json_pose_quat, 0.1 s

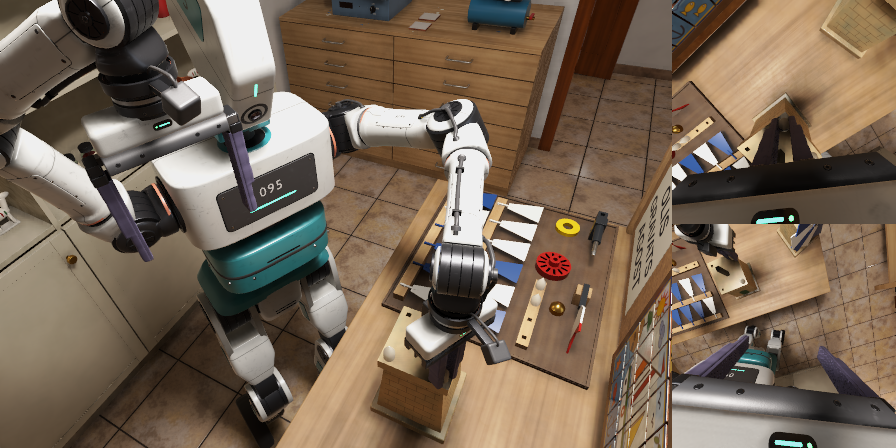R 331 -171 516, 0 0 -100, 0 -100 0, 128. L 553 66 201, 1 1 -100, -3 -100 -1, 18. Base. Camera 776 -234 888, -62 36 -69, 56 82 -8
{"right": {"position": [0.331, -0.171, 0.516], "rotation": [0.000, -1.000, 0.000, 0.000], "gripper": 0.128}, "left": {"position": [0.553, 0.066, 0.201], "rotation": [0.003, -1.000, 0.015, -0.004], "gripper": 0.018}, "base": [0.000, 0.000, 0.000]}

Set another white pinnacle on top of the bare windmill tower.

{"left": {"gripper": 0.034}}
